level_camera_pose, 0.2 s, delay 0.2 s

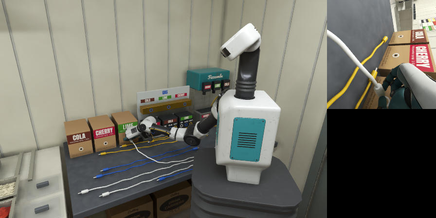R -233 708 1280, -27 76 59, -91 1 -42, 2, tips 14 36 106, 18 60 107, 6 45 63, -10 43 56, -22 42 51. Base. Camera 753, 0 35 94, 100 0 0
R442677570473576559409501458002t500500500i500500500m500500500r500500500l500500500 B500500500

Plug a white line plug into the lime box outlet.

R442677569473576559409501458000t502508495i501494497m500499500r500500501
